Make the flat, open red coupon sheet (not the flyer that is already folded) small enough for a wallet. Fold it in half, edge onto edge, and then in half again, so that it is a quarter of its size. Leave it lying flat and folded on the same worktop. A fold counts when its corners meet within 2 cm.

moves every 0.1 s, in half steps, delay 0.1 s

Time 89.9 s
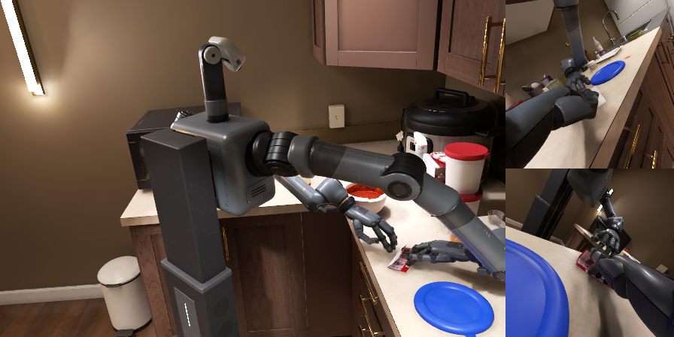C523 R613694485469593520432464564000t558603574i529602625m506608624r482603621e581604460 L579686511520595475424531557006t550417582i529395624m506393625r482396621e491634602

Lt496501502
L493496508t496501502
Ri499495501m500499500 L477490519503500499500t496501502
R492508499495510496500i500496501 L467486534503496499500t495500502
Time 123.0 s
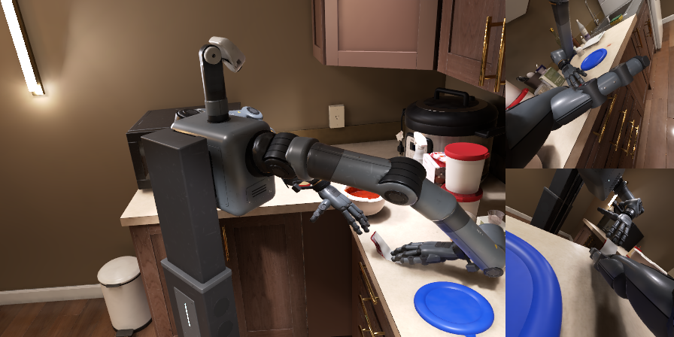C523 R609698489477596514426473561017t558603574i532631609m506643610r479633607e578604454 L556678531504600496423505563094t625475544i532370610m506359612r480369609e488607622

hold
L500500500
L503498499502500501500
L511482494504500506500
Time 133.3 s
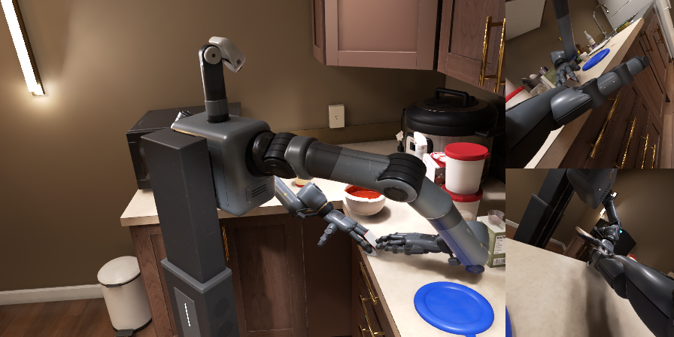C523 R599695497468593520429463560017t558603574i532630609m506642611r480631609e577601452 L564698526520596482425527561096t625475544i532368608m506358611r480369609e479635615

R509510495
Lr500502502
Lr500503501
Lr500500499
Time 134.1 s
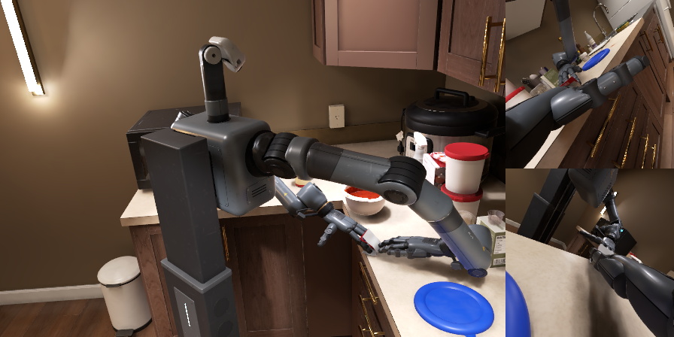C523 R600696496468593519429463560016t558603574i532630609m506641612r480631609e578603453 L564698526520596482425527561095t625475544i532368608m506358611r479368608e479635615

R491476507 Lr500501502
R488482508
R487488512
R489496511 Lr500501501
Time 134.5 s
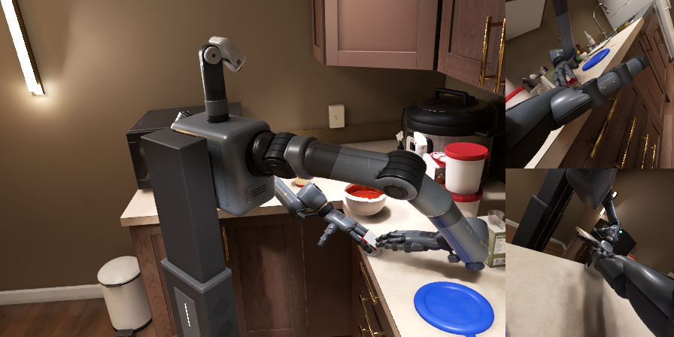C523 R598692498468593519429463560016t558603574i532630609m506641612r480631609e577599451 L564698526520596482425527561096t625475544i532368608m506358611r480368609e479635615

R494504504 Lr500502501
R500510500
R506510496 Lr500503502
R507506494
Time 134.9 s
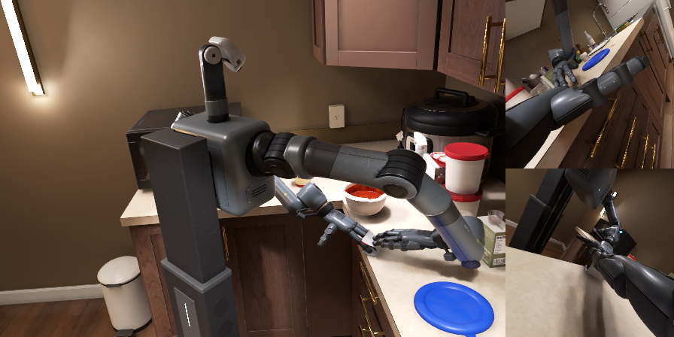C523 R597692499468593519429463560016t558603574i532630609m506641612r480631609e577598451 L564698526520596482425527561095t625475544i532368608m506358611r480369609e479635615

R504504495
hold
R500502500
Lr500502502
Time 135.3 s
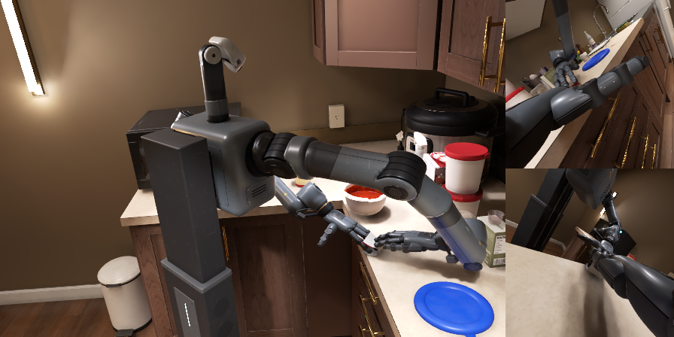C523 R598693498468593520429463560016t558603574i532631609m506641612r480631609e577599451 L564698526520596482425527561095t625475544i532368608m506358611r480369609e479635615

R503504499
R506508496
R507510494 Lr500502501
R507512494
R507512494e505506509
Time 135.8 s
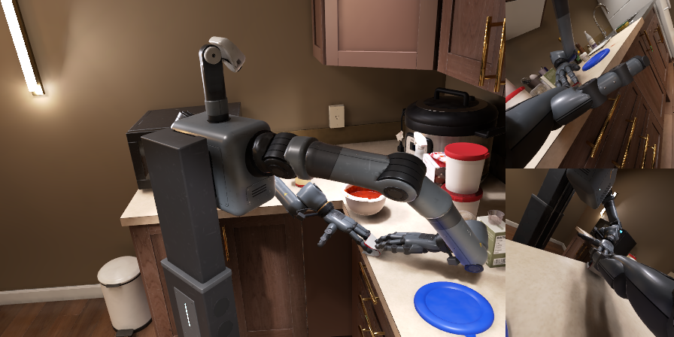C523 R599694498468593520429463560016t558603574i532630609m506641612r480631609e577601452 L564698526520596482425527561095t625475544i532369609m506358611r480369610e479635615

R505514498 Lr500501500
R503510499
hold
R501502498 Lr500501501
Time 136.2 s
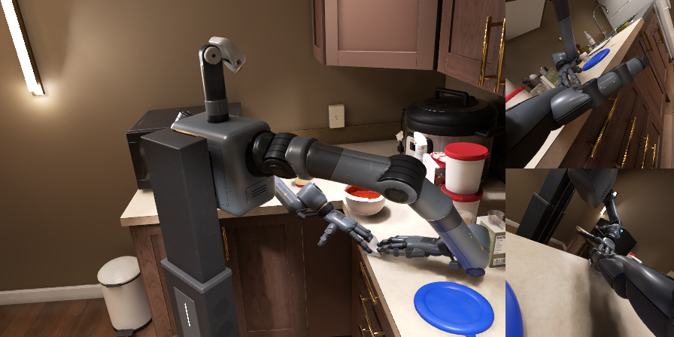C523 R600697497468593520429463560016t558603574i532631609m506641612r480632609e578603453 L564698526520596482425527561095t625475544i532368608m506358611r480369609e479635615

hold
Lr500501502
L500502500r500502503
L500496500
L499494502
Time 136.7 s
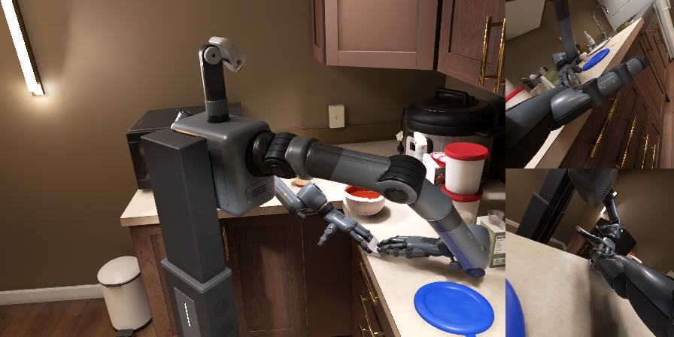C523 R600697497468593520430463560016t558603574i532631609m506641611r479632608e578603453 L564698526520596482425527561095t625475544i532368608m506358611r480369609e479635615

L497494501r500501500
L495496502r500496495
R499502502 L491496505r499494494
L489498511r500499498
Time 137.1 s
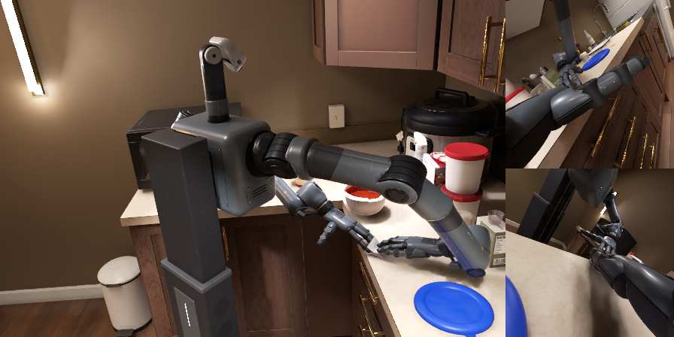C523 R600697496468593520429463560016t558603574i532631609m506641612r480632609e578603453 L563697527519597483425526561094t625475544i532370610m506359612r480370610e479634616

R499506504 L487500512r500502502
R497508503 L485500511
R497506501499500497500 L485498511
R500504500498500495500 L484498513e488492515
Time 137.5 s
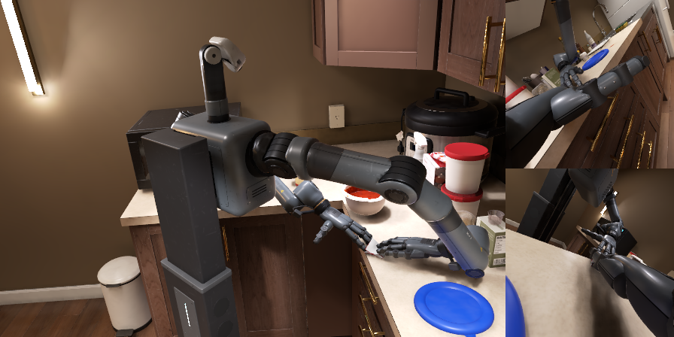C523 R599698497468593519429463560016t558603574i532631609m506641612r480631609e578603453 L560696529519597483425526561094t625475544i532370610m506359612r479368609e477634618

R500504500498498495500 L483498515e487492516
R500506500497498497500 L483496517e483494517
R500506500 L479494515e481494516
R500506500 L478492517e480492518
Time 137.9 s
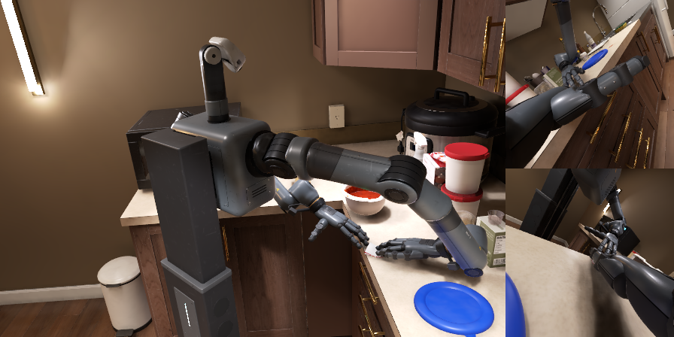C523 R599699497470594518428466560016t558603574i532631609m506641612r480631609e578603453 L557696532519597483425526561094t625475544i532370610m506359612r480369609e474632621

R500508500 L477490519e479490520
R500508500r500499501 L478488517e481488520
R499508502r500497502 L483486515e485488516
Rr500496503 L490490509e491490512
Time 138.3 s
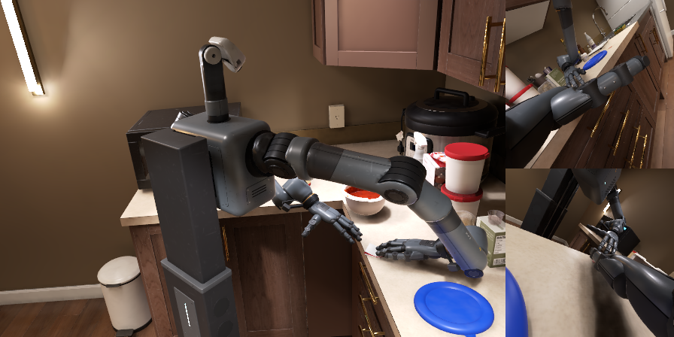C523 R599700497470594518428465560017t558603574i532632608m506642611r479632608e578604454 L552694536519597483425526561094t625475544i532370610m506359612r480369609e469630626

R500506500r501495504 Le498494506
Rr501494505 L499500502
Rr501493505
Rr501492506
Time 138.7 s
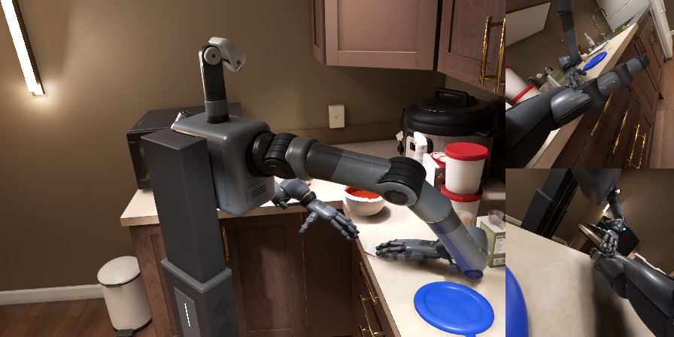C523 R599700497470593519428465560017t558603574i532632608m506642611r480632609e578604454 L550692537519597483425526561094t625475544i532370610m506359612r480369609e468629627

R504506495496504499500
R510506487496510499500r501491505
R516506481497514497500r501493504 L509500495
R518506477497514497500r501494503 L519498484501500503500
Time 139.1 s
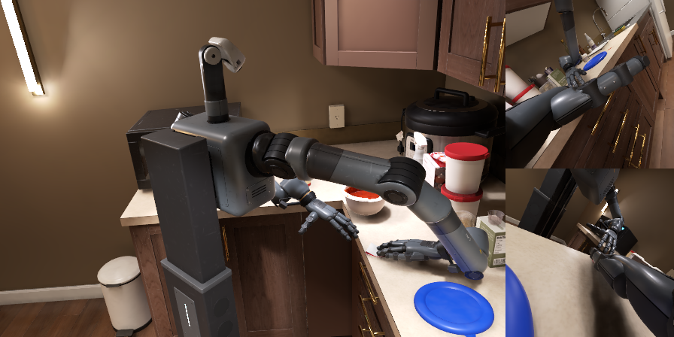C523 R600700497470593520429464561017t558603574i532631608m506642611r480631610e578604453 L550692537519597483425526561094t625475544i532370610m506359612r480369609e468629627

R518506477496514499500 L529494477503500503500
R520506478496514499500 L534494475503500503500
R516506483496512499500r501495503 L534494475503500503500
L534494475503500503500
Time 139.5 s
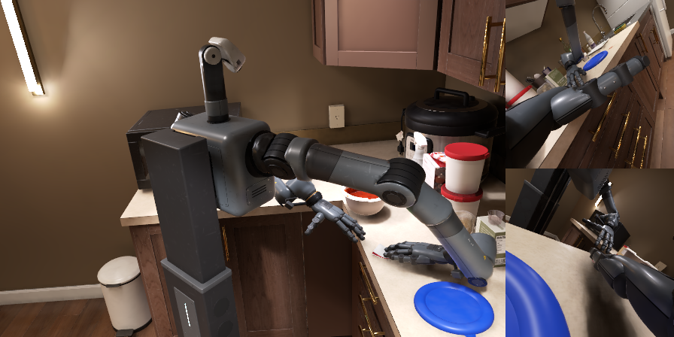C523 R604700492473593523436465569017t558603574i532631608m506642611r480631609e577604451 L555691533517597484425523561094t625475544i532370610m506359612r480369609e475628624

Rr500496504 L534494475503500503500
Rr501495505 L534494475503500503500e545478473
Rr501494506 L531494476503500503500
Rr501495505 L528494479503500503500
